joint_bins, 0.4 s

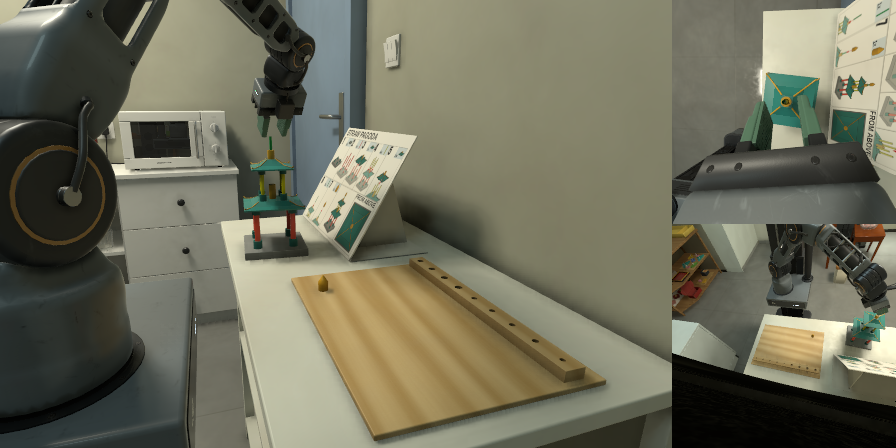R joints -53 31 78 35 50 113, 354 528 282, -11 59 -80, 98 20 1, 34. Torso joints 451. Base. Camera 211 -394 320, 29 92 -27, 96 -30 0

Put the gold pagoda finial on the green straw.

154 103 192 156 113 70 92 128 128 128 128
